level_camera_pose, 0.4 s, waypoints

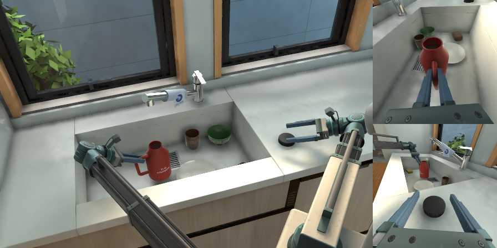R 353 860 984, -93 29 21, 22 1 98, 80. L -238 932 946, 69 60 42, 52 0 -85, 14. Camera 1756, -4 63 78, 100 6 0
R588715496407529521522501598080 L440733486569560542552500415014

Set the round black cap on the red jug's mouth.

R587717496408534520522501598080 L440732486569559542552500415000
